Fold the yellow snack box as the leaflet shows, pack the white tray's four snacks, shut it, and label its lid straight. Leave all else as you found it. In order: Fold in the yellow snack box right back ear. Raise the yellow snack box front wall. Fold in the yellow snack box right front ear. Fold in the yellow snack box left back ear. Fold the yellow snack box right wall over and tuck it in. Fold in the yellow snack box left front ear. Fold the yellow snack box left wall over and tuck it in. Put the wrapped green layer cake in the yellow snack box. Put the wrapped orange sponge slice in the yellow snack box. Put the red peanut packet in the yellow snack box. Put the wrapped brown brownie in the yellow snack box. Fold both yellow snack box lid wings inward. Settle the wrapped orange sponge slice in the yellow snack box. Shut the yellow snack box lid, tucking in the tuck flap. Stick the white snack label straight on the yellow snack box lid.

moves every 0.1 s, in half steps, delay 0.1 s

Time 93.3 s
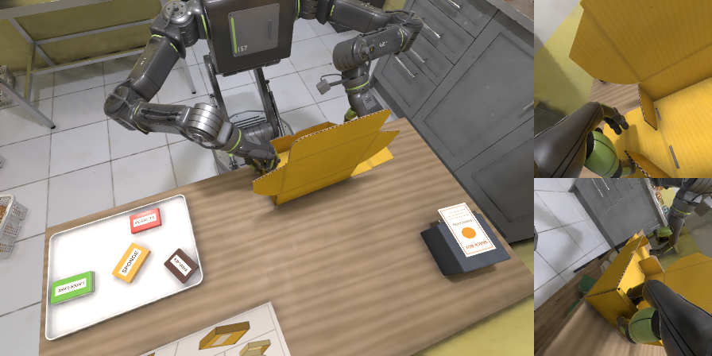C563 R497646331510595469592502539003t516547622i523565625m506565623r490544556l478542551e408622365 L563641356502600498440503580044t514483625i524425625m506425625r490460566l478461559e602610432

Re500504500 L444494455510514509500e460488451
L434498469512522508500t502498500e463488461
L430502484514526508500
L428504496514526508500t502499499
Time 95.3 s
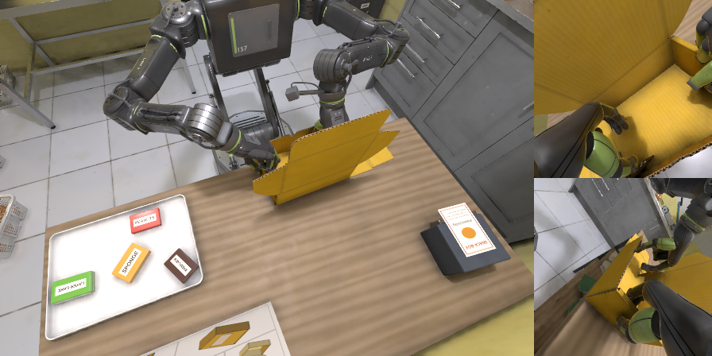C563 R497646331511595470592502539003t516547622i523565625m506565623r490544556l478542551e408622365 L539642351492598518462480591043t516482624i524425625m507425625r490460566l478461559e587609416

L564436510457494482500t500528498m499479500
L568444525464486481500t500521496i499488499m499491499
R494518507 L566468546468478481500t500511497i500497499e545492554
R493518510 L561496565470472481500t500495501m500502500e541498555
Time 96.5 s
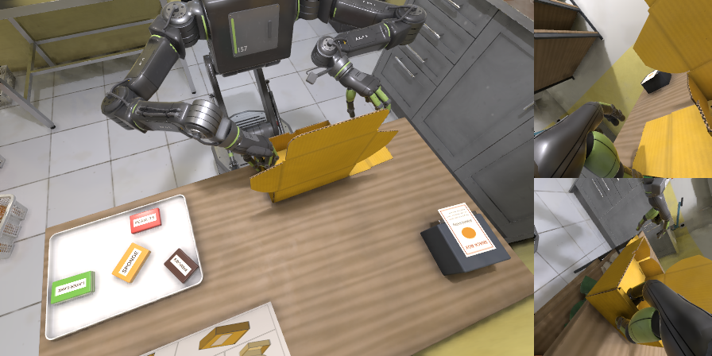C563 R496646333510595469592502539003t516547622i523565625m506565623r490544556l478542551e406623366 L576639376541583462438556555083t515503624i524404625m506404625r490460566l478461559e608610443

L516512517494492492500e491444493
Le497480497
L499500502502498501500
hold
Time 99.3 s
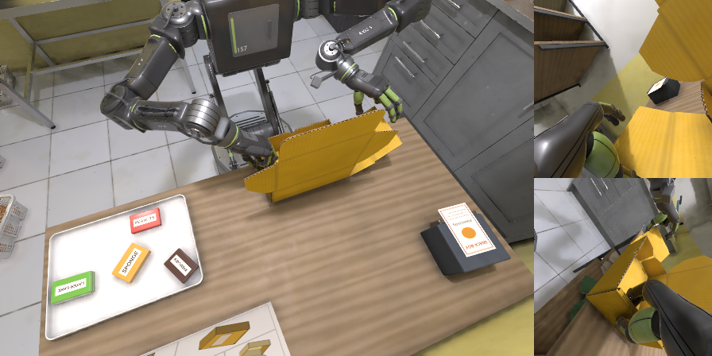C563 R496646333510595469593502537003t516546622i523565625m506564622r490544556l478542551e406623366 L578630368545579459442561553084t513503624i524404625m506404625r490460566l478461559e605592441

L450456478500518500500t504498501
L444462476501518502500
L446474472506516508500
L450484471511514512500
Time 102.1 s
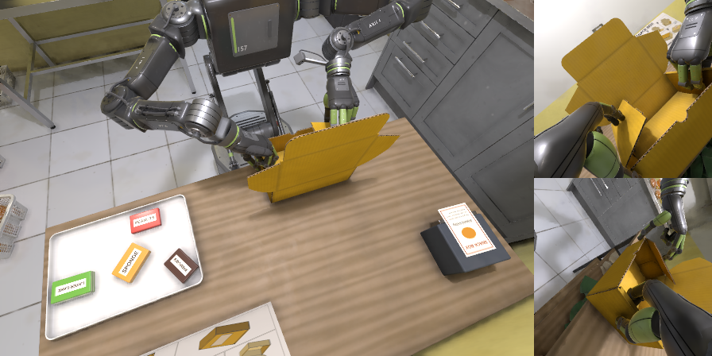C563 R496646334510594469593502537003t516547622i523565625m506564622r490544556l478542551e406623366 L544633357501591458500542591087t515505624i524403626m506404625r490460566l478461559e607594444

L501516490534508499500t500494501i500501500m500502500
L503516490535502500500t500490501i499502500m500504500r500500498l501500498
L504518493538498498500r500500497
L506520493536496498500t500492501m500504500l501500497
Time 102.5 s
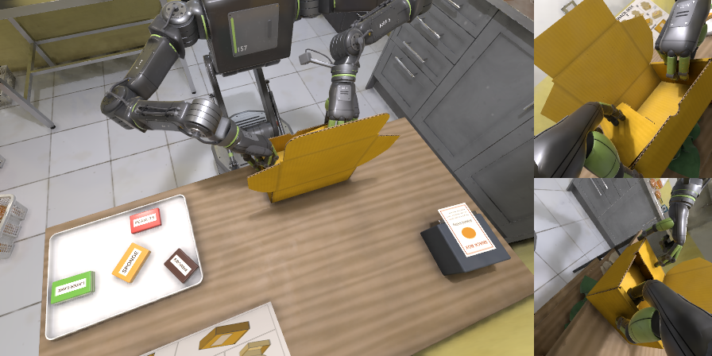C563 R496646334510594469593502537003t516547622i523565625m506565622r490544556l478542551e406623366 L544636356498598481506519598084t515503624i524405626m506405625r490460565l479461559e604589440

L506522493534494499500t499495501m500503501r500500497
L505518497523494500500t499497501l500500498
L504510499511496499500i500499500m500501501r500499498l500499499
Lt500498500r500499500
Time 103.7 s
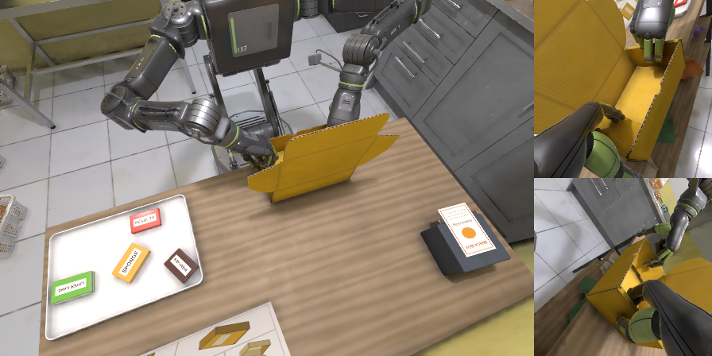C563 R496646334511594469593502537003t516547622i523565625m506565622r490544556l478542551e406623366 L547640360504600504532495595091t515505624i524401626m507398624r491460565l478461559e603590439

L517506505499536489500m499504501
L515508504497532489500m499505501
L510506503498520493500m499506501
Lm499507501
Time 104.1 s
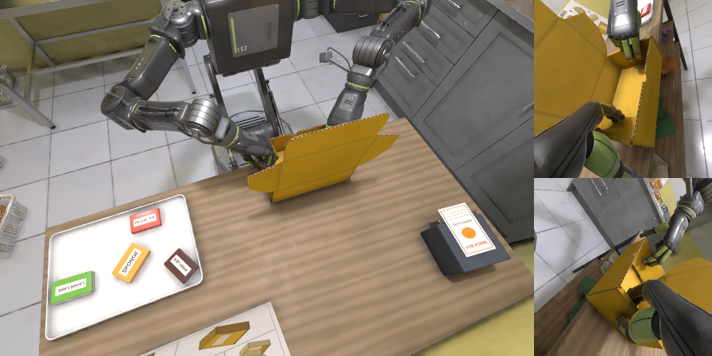C563 R496646334511595469593502537003t516547622i523565625m506565622r490544556l478542551e406623366 L549641360511599499553495585092t515506624i524401626m506397625r491460566l478461560e604592440

hold
Lm500507501
Lm500508501
Lm500508500
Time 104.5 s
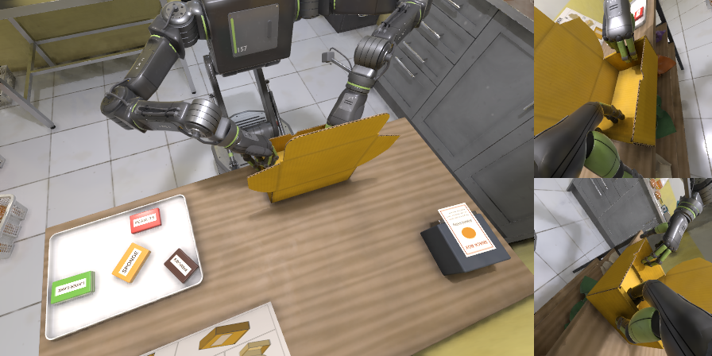C563 R496646334511594469593502537003t516547622i523565625m506565622r490544556l478542551e406623366 L550641360512599497555496583091t515505624i524401626m506398625r491460566l478461560e605593440

Lm500508500
Lm500508500
hold
L505502504501504498500t500495500i500504500m500503500
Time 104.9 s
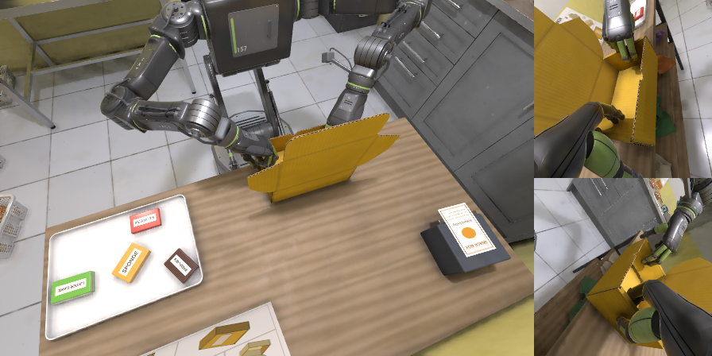C563 R496646334511594469593502537003t516547622i523565625m506565622r490544556l478542551e406623366 L550641360512599498555496583090t515505624i524401626m506400625r491460566l478461560e605593440

L509504498499518496500m500501500
L512504493496530493500i500504500m500500501e501506498
L511504491494534490500t500496500i500504500m500500501
L511504491494534490500t500496500i500504500
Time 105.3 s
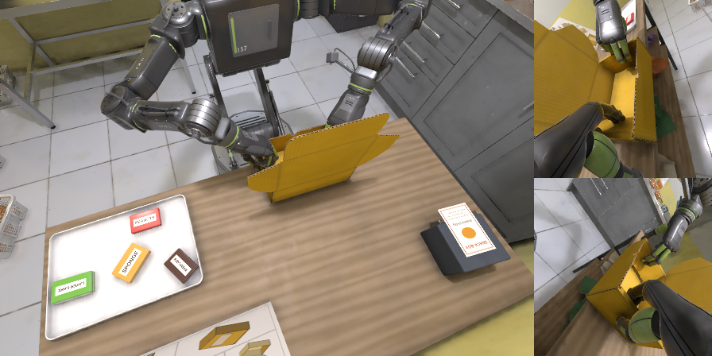C563 R496646334511594469593502537003t516547622i523565625m506565622r490544556l478542551e406623366 L551641358515599492568496573083t515500625i524406626m507400625r491460566l478461560e605594440

L508506492496532491500t500496500i500499500m499500500
L507504491496532491500t500496500m500499500
L507504491495534488500t500496500
L505502491495534488500t500496500
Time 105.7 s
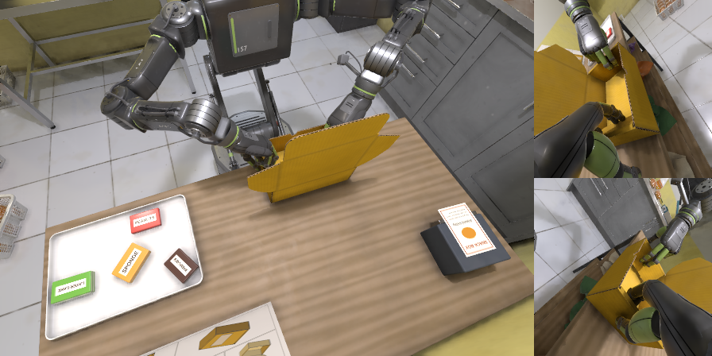C563 R496646334511594469593502537003t516547622i523565625m506565622r490544556l478542551e406623366 L553642356518597485582493557079t515496625i524404625m506400626r491460566l478461560e605596439

L503502490495532488500t500496500i500501500
L503504490495528488500t500497500i500501500
L500504494498516493500t500497500
Lt500497500
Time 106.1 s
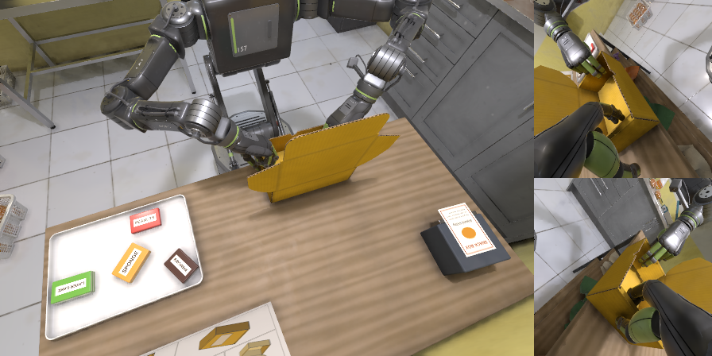C563 R496646334511594469593502537003t516547622i523565625m506565622r490544556l478542551e406623366 L554642354522594476592488536076t515492625i524403625m506399626r491460566l478461560e603598436

L497502497t500497500
L497504497t500497500
L495504496t500497500
L497504497
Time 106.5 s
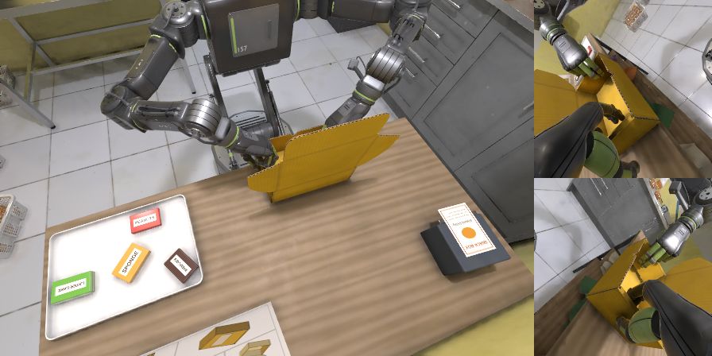C563 R496646334511594469593502537003t516547622i523565625m506565622r490544556l478542551e406623366 L553642353522594475593487534073t515489625i524403625m506399626r491460566l478461560e603598435

L497502497t500498500e497492497
L497502497t500498500
hold
L502502501500500500500t500497500i500505501m500503500
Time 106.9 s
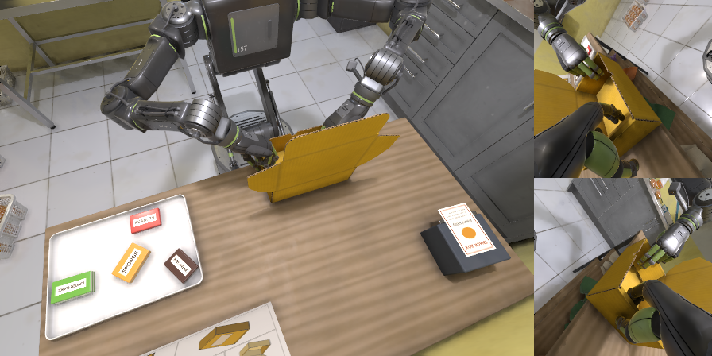C563 R496646334511594469593502537003t516547622i523565625m506565622r490544556l478542551e406623366 L552643353522594475593487535070t515486625i524403625m506399626r491460566l478461560e602598434

Lt500496499r500500499l501500499
L502500501499500502500t500496499i500506501m500503500r500500498l501500498
L502500501t500496500i500506501m500503500
Lt500497500i500506500m500503500
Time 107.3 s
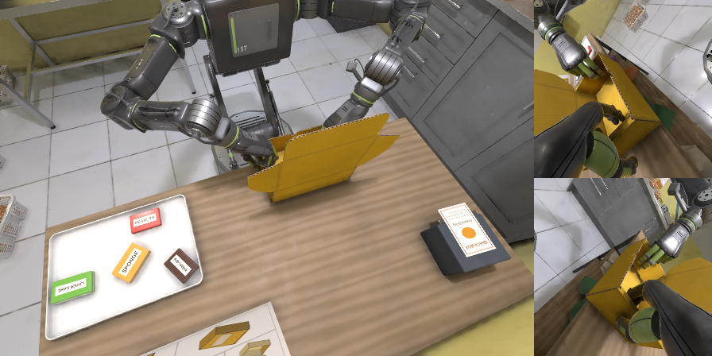C563 R496646334511595469593502537003t516547622i523565625m506565622r490544556l478542551e406623366 L552643353521594475593488535064t515482624i524405626m506402626r491460565l479461559e603598435

L502500501500502500500i500506500r499500499l500500499
Lt500498500i500506500m500502500
L504500501499500502500t500497500i500506501m500503500
Li500507501
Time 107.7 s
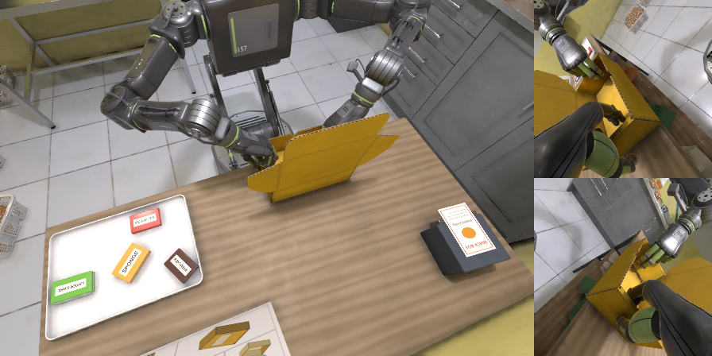C563 R496646334511595469593502537003t516547622i523565625m506565622r490544556l478542551e406623366 L552643353521594475593488534058t515479624i524408625m506405626r490460563l479461557e603598435

Lt500498499i500507500
L502498499499502502500t500498500m500502500
Lt500498500i499506500
L504500501t500498500i499506500m500502500
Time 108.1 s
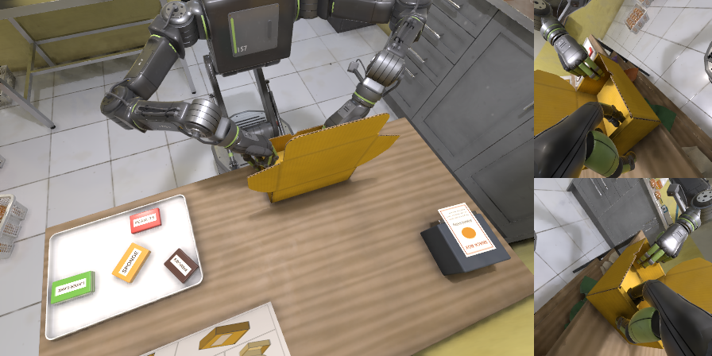C563 R496646334511595469593502537003t516547622i523565625m506565622r490544556l478542551e406623366 L552643353519595474594490533052t516476624i524410625m506408626r490460563l479461557e603599435

Lt500498499i499507500m500502499
L504500501499500502500i500507500
Lt500498500i500507500m500502500
hold
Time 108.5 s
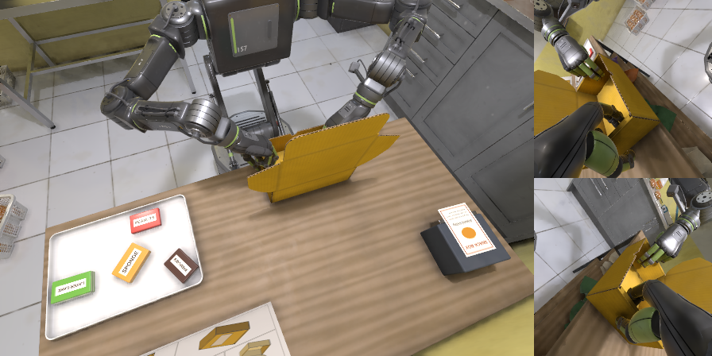C563 R496646334511595469593502537003t516547622i523565625m506565622r490544556l478542551e406623366 L553644353518595474594491533048t516474623i523412625m506410625r490460563l479461557e603599436

L502498499498500501500
L504498499t500498500i500507500m500502500
hold
L504498501499502502500
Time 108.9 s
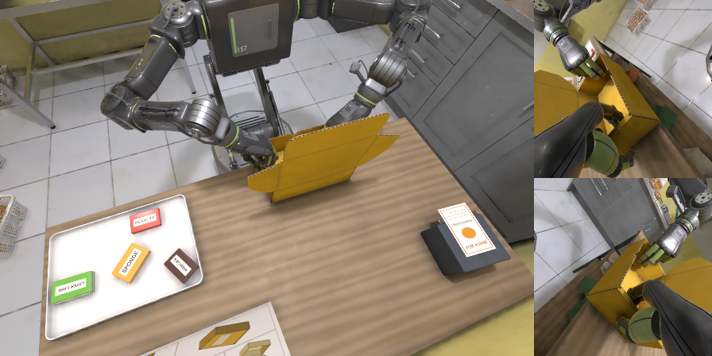C563 R496646334511594469593502537003t516547622i523565625m506565622r490544556l478542551e406623366 L553644353518595473594492534045t516472623i524413625m506412625r490460563l479461557e604600436

Lt500498500i499507500m500502500
hold
Li499507500
Lt500499500i500507500m500501500
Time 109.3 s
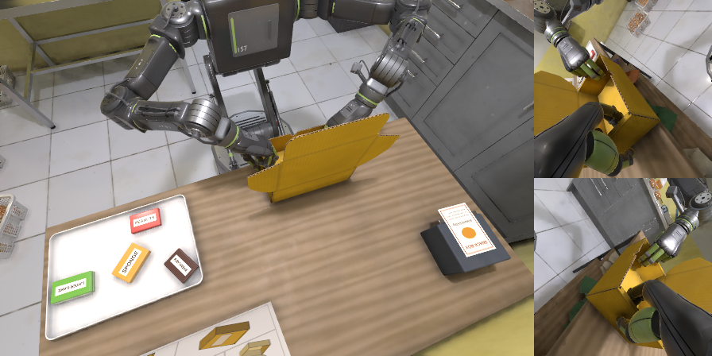C563 R496646334511595469593502537003t516547622i523565625m506565622r490544556l478542551e406623366 L553644353517595473594493533041t516470623i524415625m506414625r490460563l479461557e604600436

Lt500499500m500501500
Li500507500m500501500
Lt500498500m500502500
hold
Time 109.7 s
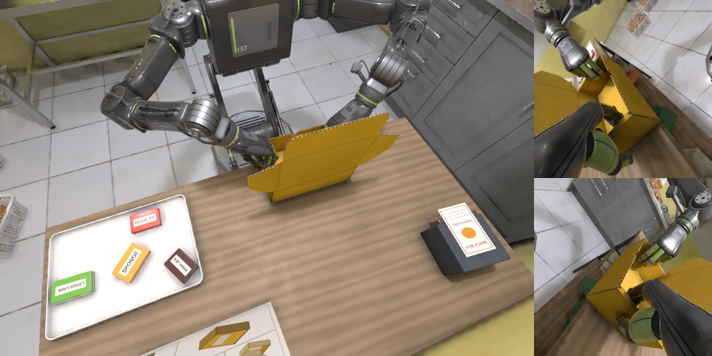C563 R496646334511595469593502537003t516547622i523565625m506565622r490544556l478542551e406623366 L553644353517595473594493533039t516469623i524417626m506415625r490460563l479461557e604600436

Li499506499
Lt500499499i499507499m500501499
Lt500498499m500502499
hold
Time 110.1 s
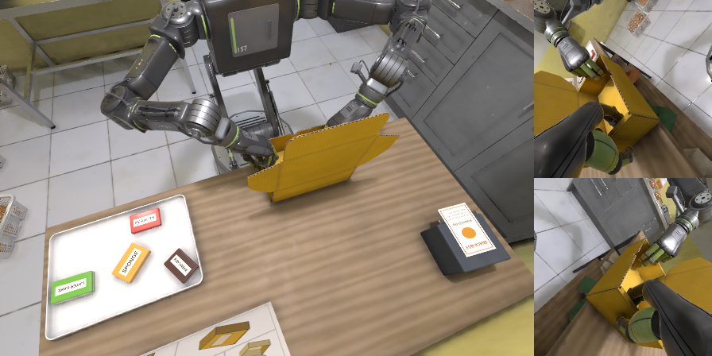C563 R496646334511595469593502537003t516547622i523565625m506565622r490544556l478542551e406623366 L553644353517595473594493533035t516467623i524419625m506417625r490460563l479461557e604600437

Lm500501500
hold
R496522501
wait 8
L502498501499500502500
L502498501498500506500
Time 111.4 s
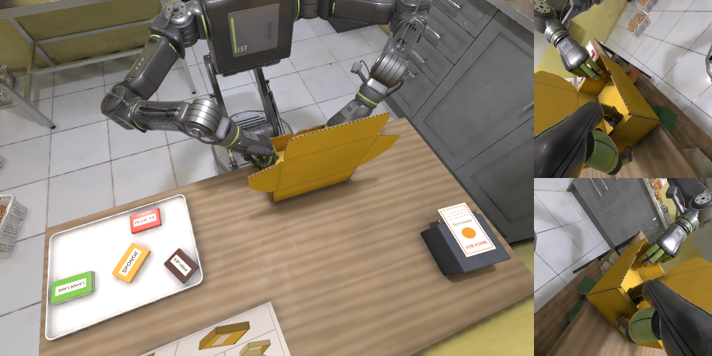C563 R496646334511595469593502537003t516547622i523565625m506565623r490544556l478542551e406623366 L553644353516595473594493533032t516466622i524420625m506418625r490460563l479461557e604600437

L502498499498502508500
L502498501495504509500i500506500
L502498501495504509500t500499500
L504498501497504510500t500498500m500501500r500499499
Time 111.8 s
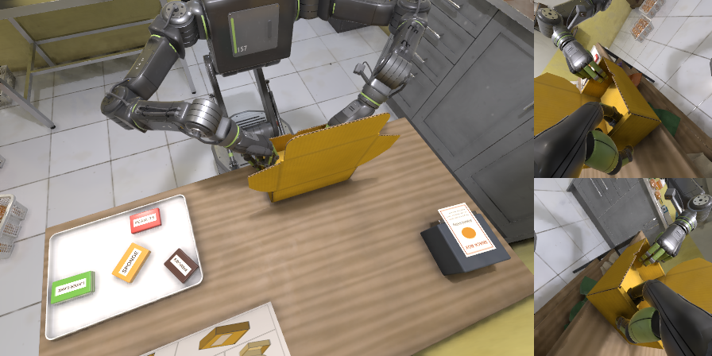C563 R496646334511595469593502537003t516547622i523565625m506565623r490544556l478542551e406623366 L553644353510595471595500531032t516466622i524421625m506418625r490460563l479461557e605602438

L504498501497504512500t500497499i499506499m500502500l500499499
L502498501497504512500t500496499i499507499m500503500
L502496501497502510500t500495499i499508499m500503500r500500499
L504496501495502509500t500495499i500508499m500503500
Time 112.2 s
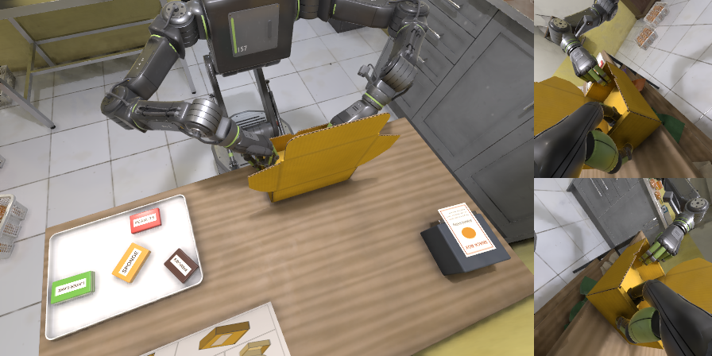C563 R496646334511595469593502537003t516547622i523565625m506565623r490544556l478542551e406623366 L553644353502595469596507528026t516462622i523422625m506421625r490459562l478460556e606606440

L504498501495504511500t500495499i500508499m500503500r500500499l501500499
L502498501497504512500t500495499i500509499m500504500
L502498501497504512500t500495498i499510498m500504499r500500499
L504496501495504509500t501493498i499511499m500504499l500500499
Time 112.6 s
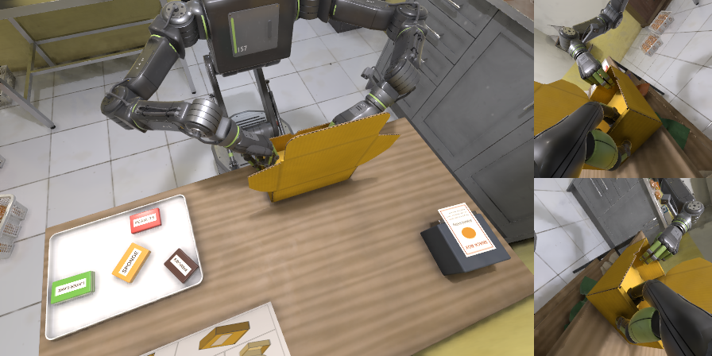C563 R496646334511595469593502537003t516547622i523565625m506565623r490544556l478542551e406623366 L554644353494594466595516526018t516458621i524425625m506425625r490459561l479460555e607609441

L504498501495504509500t501492497i499511498m500504499
L502496501t501491497i499512498m500504499r500499499
Lt501490496i499513497m500505499
Lt501489496i499514497m500506499
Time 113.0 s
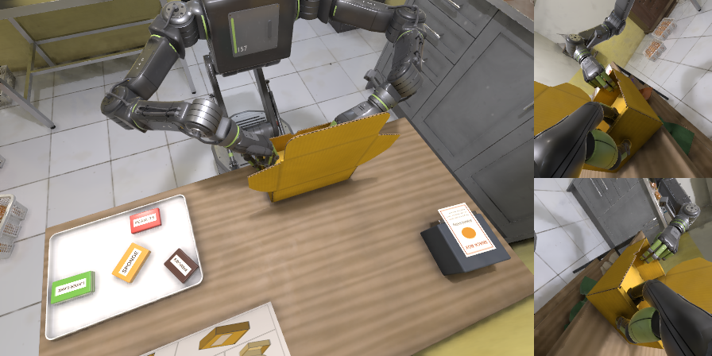C563 R496646334511595469593502537003t516547622i523565625m506565623r490544556l478542551e406623366 L554644353489593464595521523016t516456621i524425625m506426624r490458560l478460555e608611442

Lt501488495i499515497r500500499l500500499
L502496501499500502500t501487494m500507498
L502496501499500504500t501486494i498516497r500500499
L502498501498502506500t502485493i498517496m500508497
L502498501498504508500t502484492i498518496r500499499l501499499
L502496501498502508500t502483492m500509497
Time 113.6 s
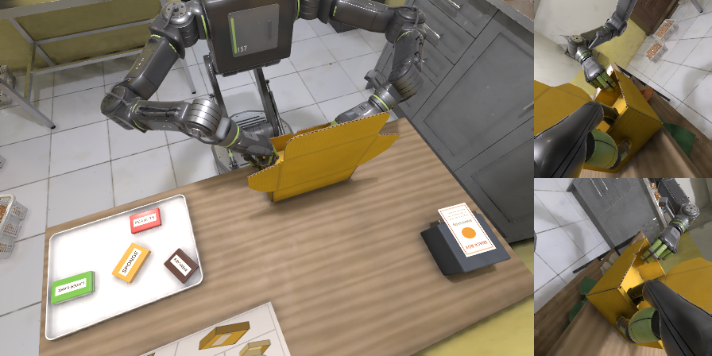C563 R496646334511595469593502537003t516547622i523565625m506565623r490544556l478542551e406623366 L554644353486592464595523523015t516456621i524425626m506427624r490459559l478460554e608612443

L501496502498502508500t502482491i498519495
L502496501498502508500
Lt502480490i498520495m499510497r500500499
hold
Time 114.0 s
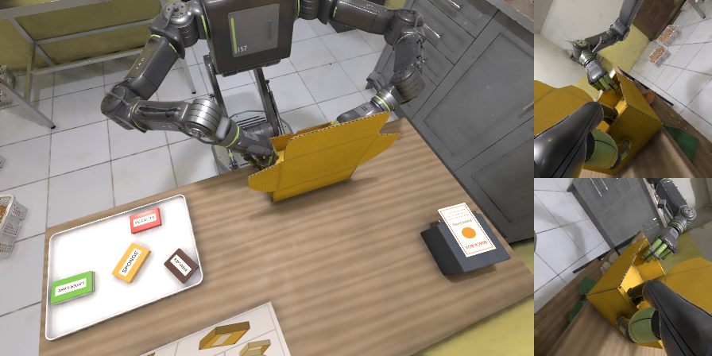C563 R496646334511595469593502537003t516547622i523565625m506565623r490544556l478542551e406623366 L554644353481591463594528521015t516456621i523426626m506427624r490458559l479459553e608614443

Lt503479489i498521494m500512496l500500499
Lt503477488m500512496r500500498
L500496500498502501500
L500496500496502505500t503476487i498522494m499513496
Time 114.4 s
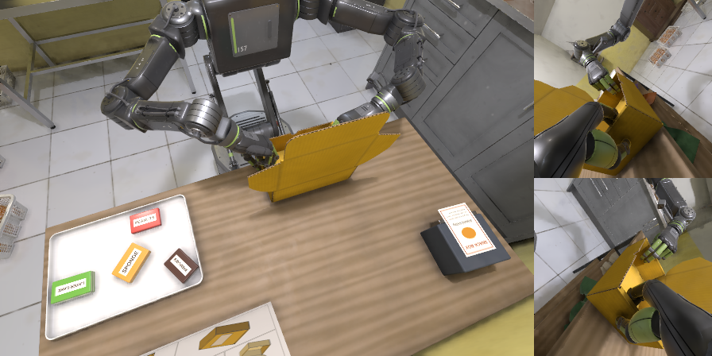C563 R496646334511595469593502537003t516547622i523565625m506565623r490544556l478542551e406623366 L554644353481591463594528521014t516455621i523426626m506427624r490458558l479459552e608615443

L502496501498502508500t503475486i498523493
L500496500498502508500t504474485l500499499
L500496500498502508500t504473484i498522493m500513495r499499499
L499498502498504508500
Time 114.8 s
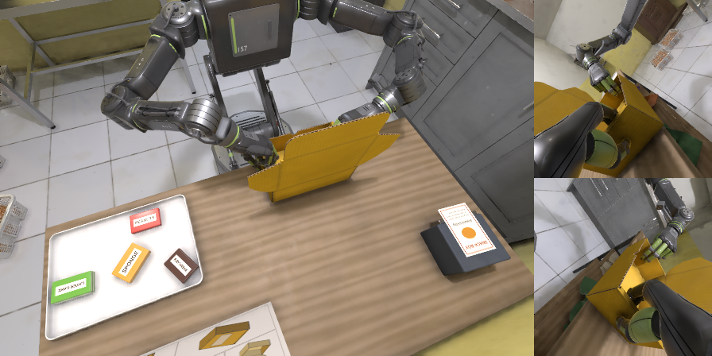C563 R496646334511595469593502537003t516547622i523565625m506565623r490544556l478542551e406623366 L554644353477589462593532519011t516455621i523429625m505430624r490457557l479459552e609616444

L499498502498504508500t503472484i498520494
L498498499500502506500
Lt503472484m500508497r500500499e500496500
L498496499499500502500
